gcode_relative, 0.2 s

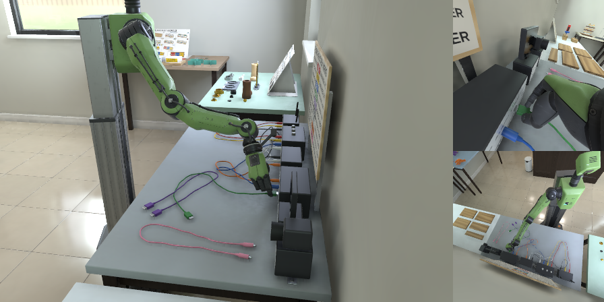R 522 -634 51, 36 -4 -93, -23 -97 -4, 5, tips 14 32 124, 17 61 125, 7 45 63, -10 43 55. Base. Camera 264 -1652 663, 10 91 -41, 99 -11 0

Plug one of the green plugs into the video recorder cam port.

G91 G1 X0.5 Y0.0 Z-0.7 A-0.2 B0.1 C-0.1 S0.0
M100 (thumb) 0.6 4.9 -3.1
M100 (index) 1.2 -4.6 -3.0
